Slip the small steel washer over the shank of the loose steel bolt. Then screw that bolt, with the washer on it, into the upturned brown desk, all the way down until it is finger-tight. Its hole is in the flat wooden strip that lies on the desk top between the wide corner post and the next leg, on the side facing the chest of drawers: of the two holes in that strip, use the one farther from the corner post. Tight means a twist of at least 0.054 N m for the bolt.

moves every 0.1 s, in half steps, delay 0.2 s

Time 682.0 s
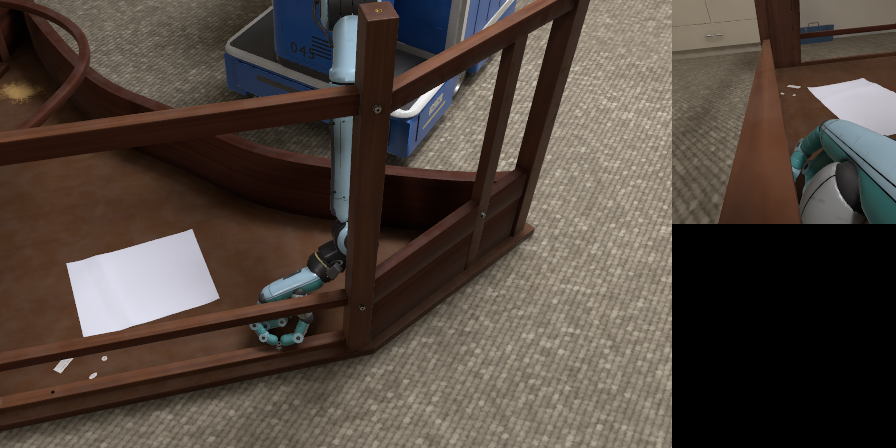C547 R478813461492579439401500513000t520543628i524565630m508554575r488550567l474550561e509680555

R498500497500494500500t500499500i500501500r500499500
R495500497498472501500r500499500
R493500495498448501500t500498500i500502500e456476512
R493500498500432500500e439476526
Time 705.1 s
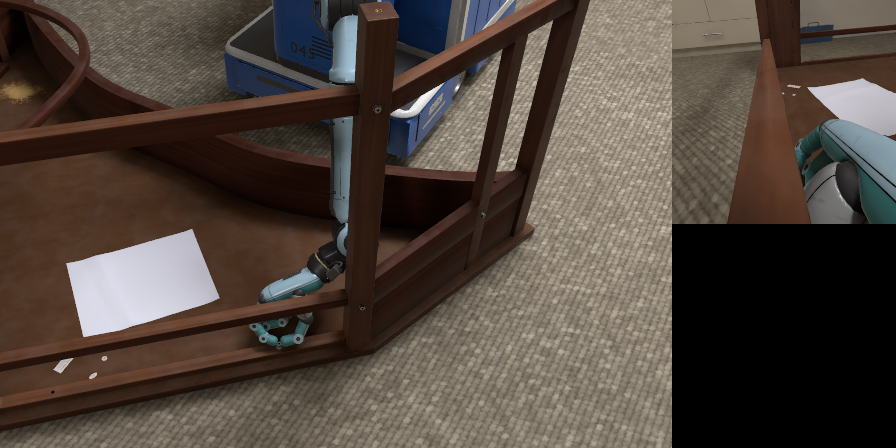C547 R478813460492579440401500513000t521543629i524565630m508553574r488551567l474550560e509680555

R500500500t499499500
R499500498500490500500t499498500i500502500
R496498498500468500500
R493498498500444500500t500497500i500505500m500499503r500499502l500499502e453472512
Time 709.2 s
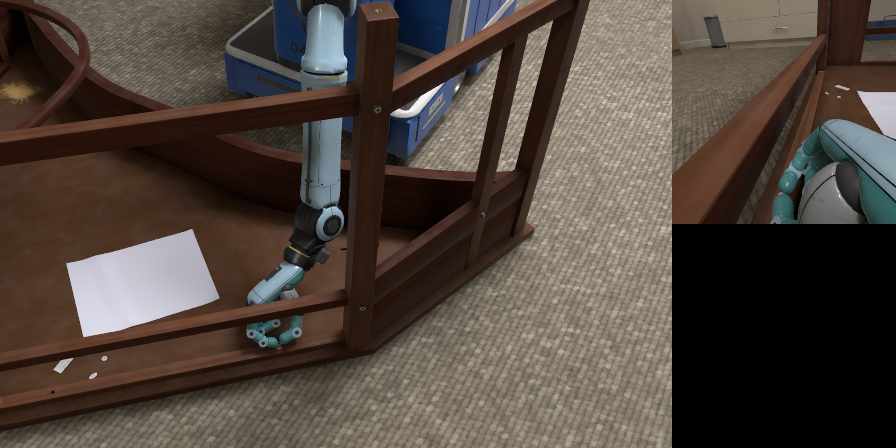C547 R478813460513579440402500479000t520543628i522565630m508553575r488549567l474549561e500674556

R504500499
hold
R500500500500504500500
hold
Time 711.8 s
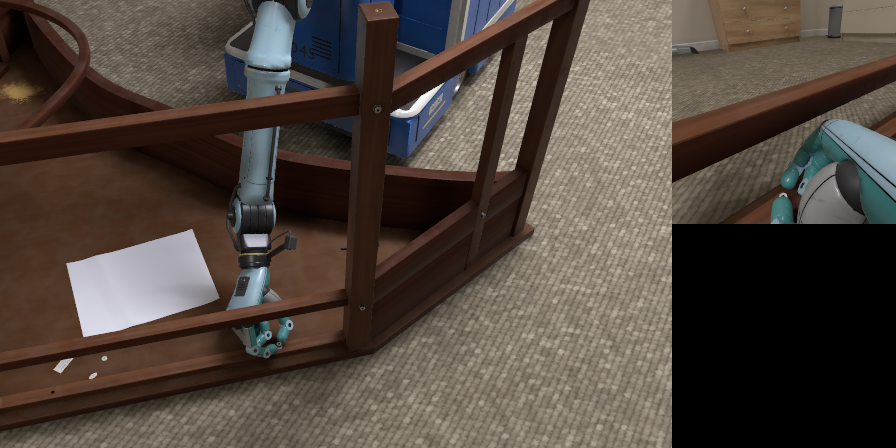C547 R478813460550580467445500416003t520541628i521571630m508552588r488548579l474546571e478678562

hold
Ri500499500
Rt500504500i500495500
Rt500505500i501494500
Ri501494500
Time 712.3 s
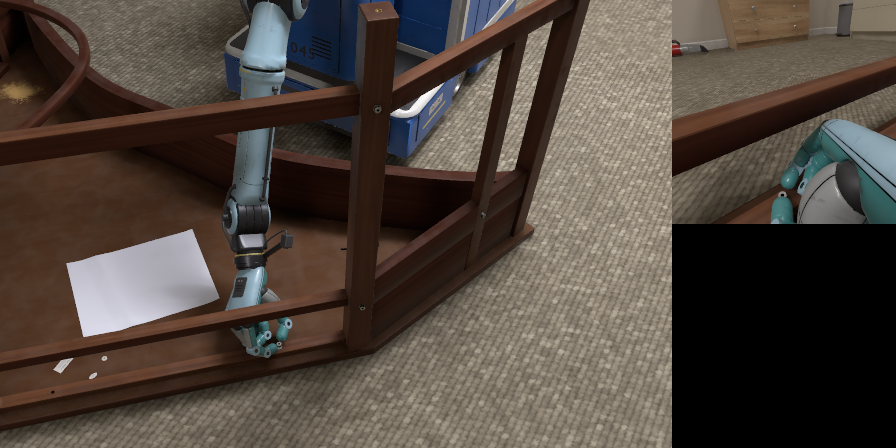C547 R478813460552579468448501415003t520541628i521571630m508551588r488548579l474546571e477678561

R500498500500502500500t500499499i501494499
Rt500502498i500497498
Rt501507496i501493495m500500497r500500497l501501497
R501502502500502500500t502513494i502489493m500500496r500500496
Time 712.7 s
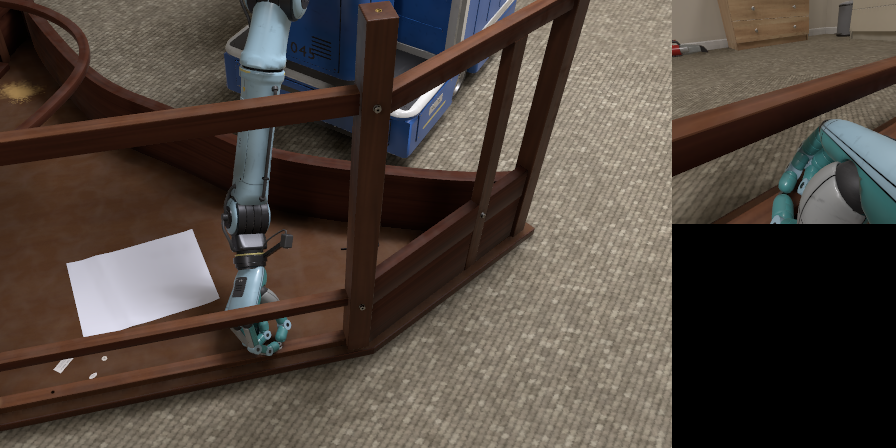C547 R478813460552579468447501415000t520543629i522566631m508551588r488548579l474546571e477678561

R500500500498504501500t502510495i502492494l501501497
R501500502498520501500t501506497i501495496m500500496r500500497l501501497
R501500502500538500500m500500496r500500497
R504500502500550500500t501507497i501494497m500500496r500500497l500500497
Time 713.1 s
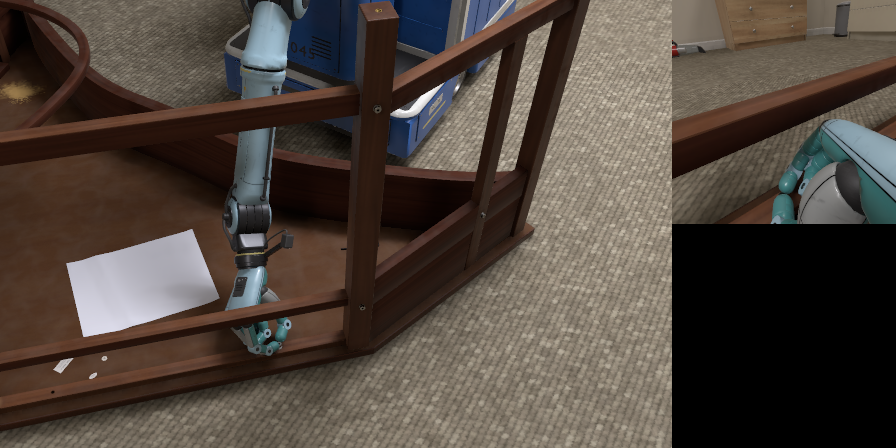C547 R478813460551579467446500416000t520543628i522566630m508552585r488548575l475547568e477678562

R504500502500554500500t501508496i501493496m500500496r500500497l500500497e557494508
R505500503500554500500t502510495i502491495m500500496r500501497
R506500501501556502500t502511494i502490494m500500496r500501497l500501497
R506500501501560502500t502513493i502489493m500501497r499501497
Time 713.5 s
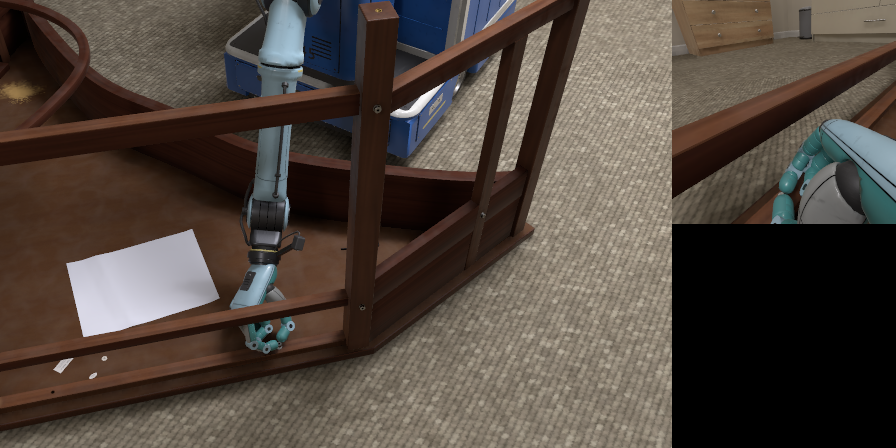C547 R478813460542579456428500431000t520543628i522565630m508552580r489548572l475548564e484677564

R506500501501562502500
R506500501501566502500m500502498r499501498l500501499
R506500501501570502500r500502499
R507500499501572502500
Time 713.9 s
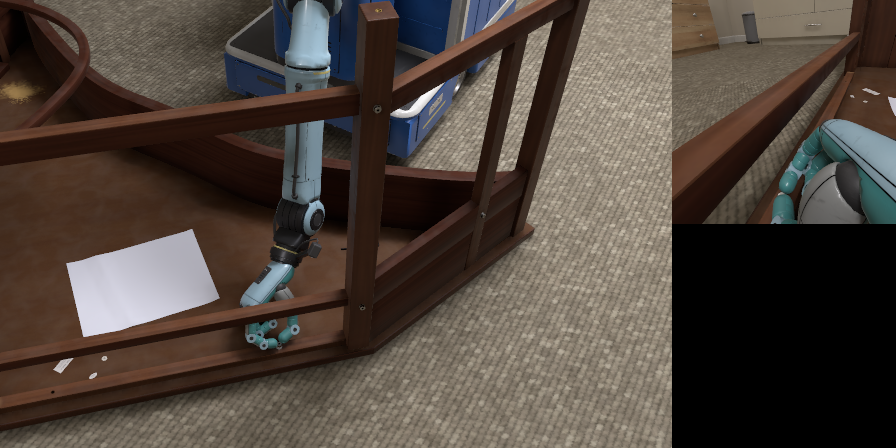C547 R478813460526579444409501459000t520543628i522565630m508553576r488549568l474549561e494675560

R507500499501570502500
R507500499503556500500
R504500499503536500500
hold
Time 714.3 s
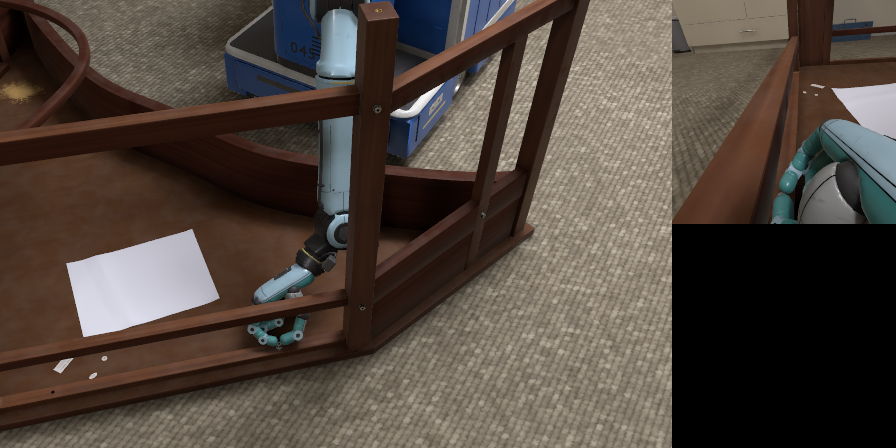C547 R478813460502579439400500498000t520543628i522565630m508554574r488551567l474550561e506677555

hold
R499500498
hold
Rt502510495i502491495
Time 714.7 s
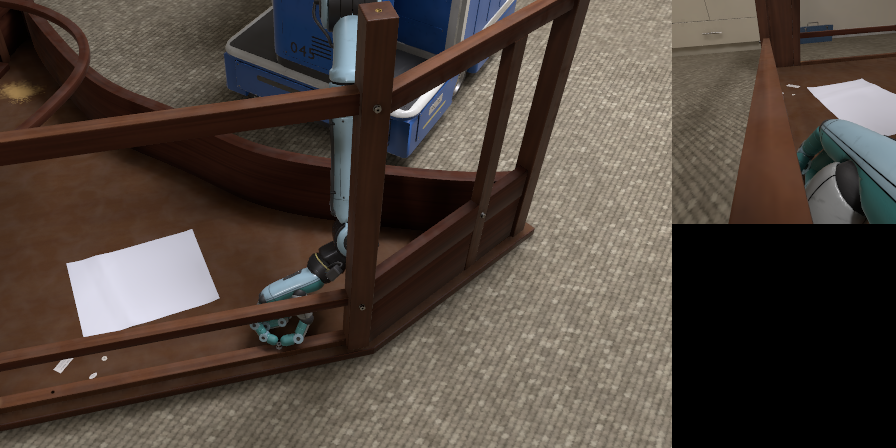C547 R478813460492580440401500513000t520543628i522565630m508554574r488551567l474550561e509680555

Rt501504499i501497499
R499500498500498500500t500499500i500501500
hold
R499500498500494500500t500498500
R496500498498474501500i500502500
R494500499498450501500t500497500i499505500m500499505r500498503l500499502e458474511
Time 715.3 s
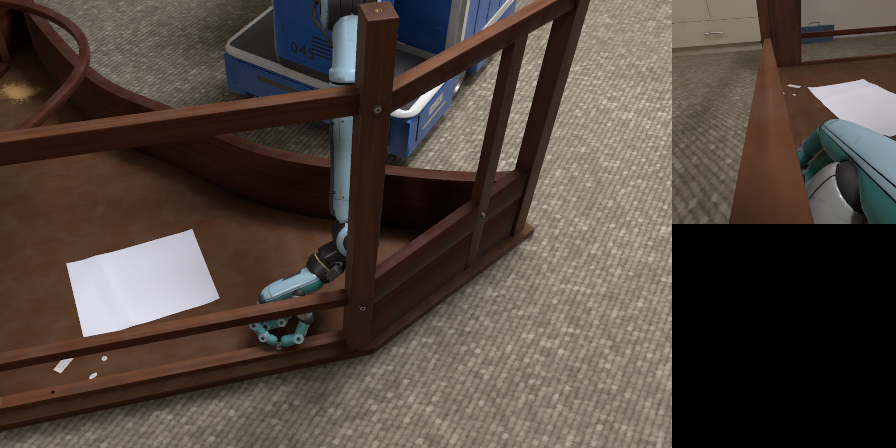C547 R478813460493580440401500512000t520542628i522566630m508554574r488551567l474550561e509680555

R494500499500432500500t500499500m500499507r500499505l500499504e439474523
R496500501500430497500m499499507r500499504l501497505
R496500501500436497500m499500507r500499507l501498506
R496500501499440498500m500500503l500500504
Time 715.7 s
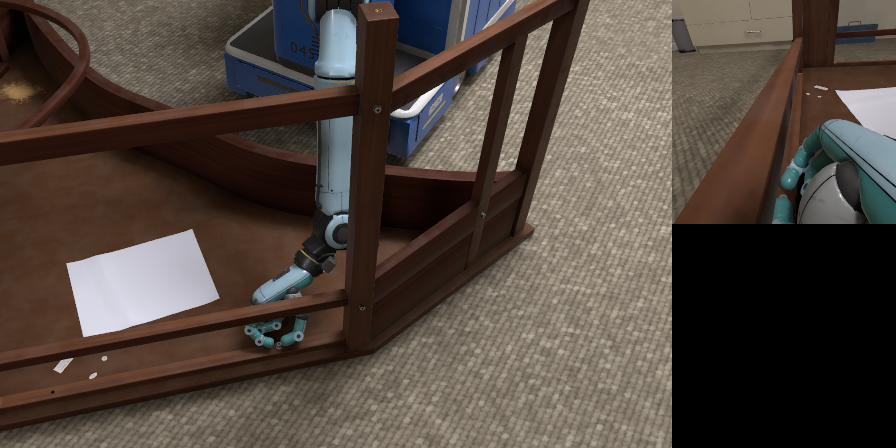C547 R478813459508580440401499485004t520540628i521571630m508553580r488549571l474548564e504677556

R497500500499444498500m500500503r500499505l500501503
R497500500499444498500m500500503l500500502
R496500501500446500500e445510524
R494500499500446500500m500500502r500500501e442502501
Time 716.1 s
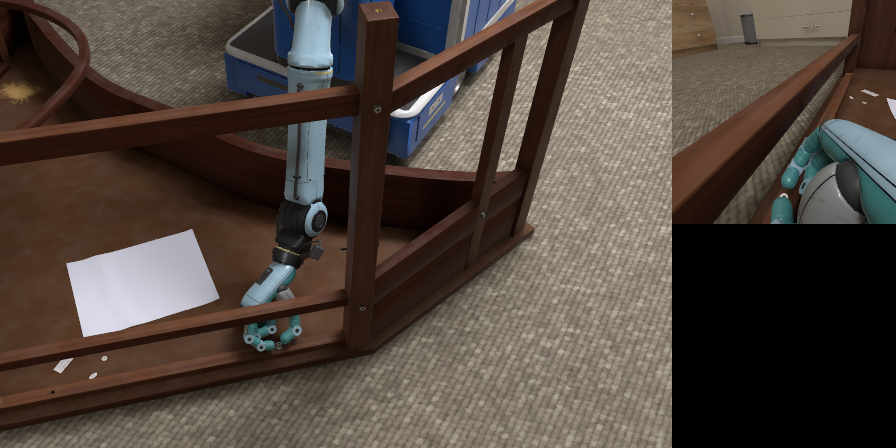C547 R478813459529580447412500452004t520540628i521571630m508552585r488548577l474547569e494676562

R496500498500446500500m500500502l501500501e438494480
R496500498500446497500
R497500500500448497500
R497500500500462497500
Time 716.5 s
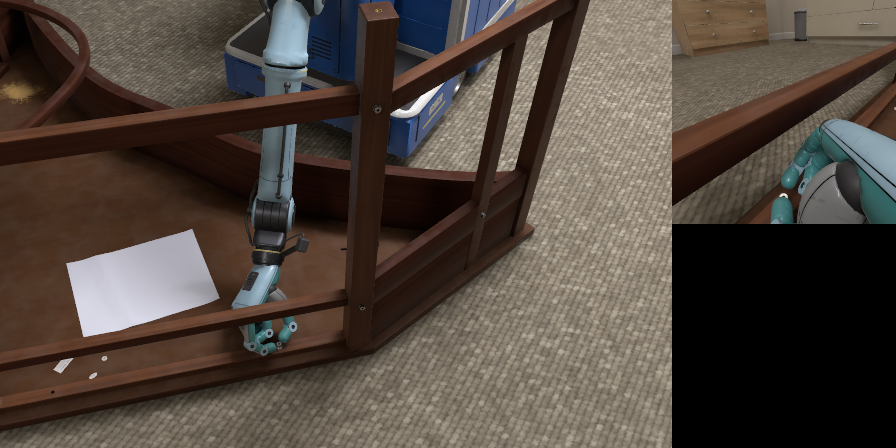C547 R478813459543580458431499428003t520540628i521571630m508552588r488548579l475547571e485677564

R500500503502478499500
hold
hold
hold
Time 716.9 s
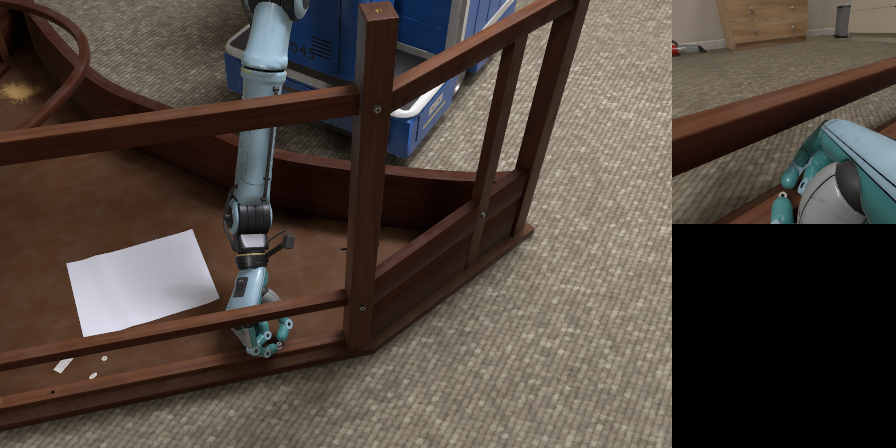C547 R479813460551580468447500415003t520540628i521571630m508552588r488548579l475547571e477678561

hold
Rt500503500i500497500
R499500498t500505500i500495500
Ri501495500
R499500498500502500500t500504500i501495500
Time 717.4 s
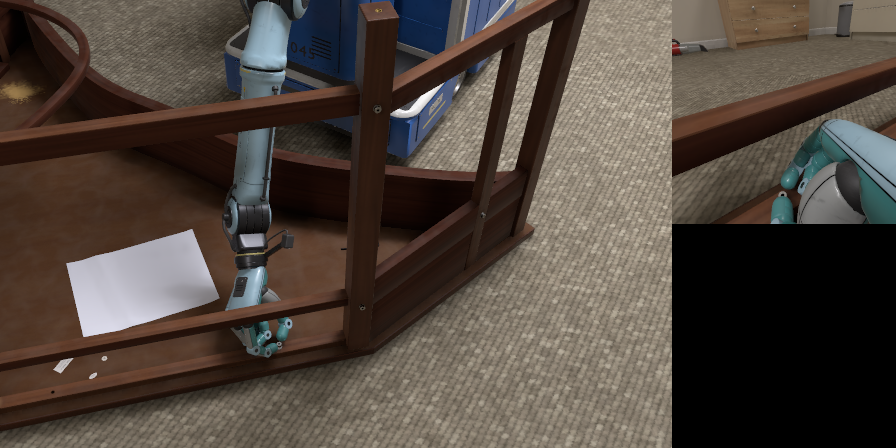C547 R478813460551580469447500415001t520542628i521570630m508552588r488548579l475547571e477677561

Rt500499500i501495500
Rt500500499i500499499
R500500500t501505497i501496497m500500499r500500498l500500499
R501500502500504500500t502511494i502492494m500500496r500500496l500500497
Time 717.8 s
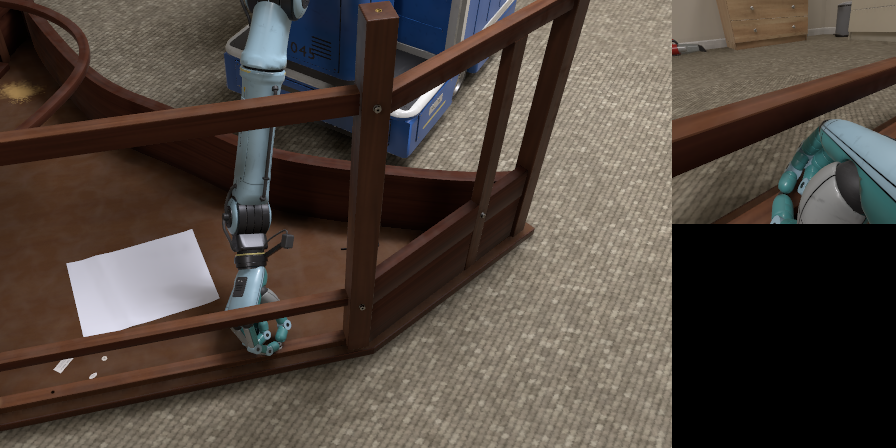C547 R478813460551580468447500415000t520543629i522565631m508552588r488548579l475547571e477677561

R501500502500520500500t502514493i502488493
R501498502500538500500m500500496r500500496l501501497
R502498503500550500500t502514493m500500496r500500497l501501497
R505500503500554500500m500500496r500500497l501501497
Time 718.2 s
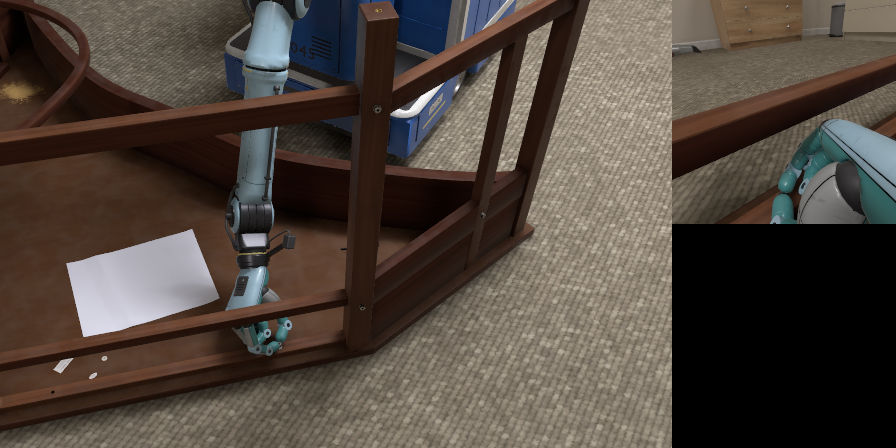C547 R478813460549580465442500419000t520543628i522565630m508552584r489548575l475547568e478677561

R505500503500554500500t502515492m500500496r500500497l500500497e559492494
R505500503500556500500m500500496r500501497l500500497e559488478
R504500502501560502500r500501497
R504500502501562502500t503514492m500500497r499501497l500501498
